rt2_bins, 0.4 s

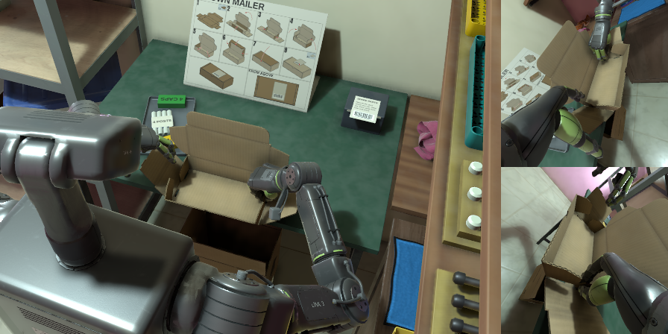R 522 -117 860, 26 -1 -97, 17 98 4, 0, tips 13 40 123, 20 51 124, 7 53 123, -10 43 56, -22 41 51. L 448 168 947, 4 -4 -100, -70 71 -5, 96, tips 15 12 123, 24 -106 124, 6 -107 125, -10 -40 66, -21 -39 60. Base. Camera -257 -344 1889, 63 22 -75, 35 -94 2

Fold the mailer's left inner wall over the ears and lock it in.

0 128 128 128 128 145 128 255 128 128 128 128 128 128 128 128 128 128 128 128 128 128 128 114 185 115 107 106 203 0 128 128 128 128 128 128 128 128 128 128 128 128 128 128 128 128 128 128
